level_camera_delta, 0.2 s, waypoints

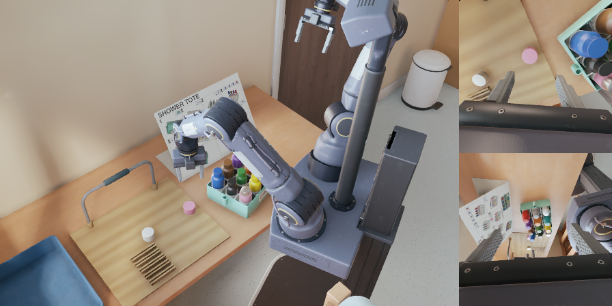R 302 942 1546, -24 92 -30, 77 0 -64, 110. L -143 1222 1135, 0 100 0, 98 0 18, 66. Base. Camera 1412, 0 70 72, 100 0 0

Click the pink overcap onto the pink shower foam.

R500500500 L487513493500500500500 B500500500
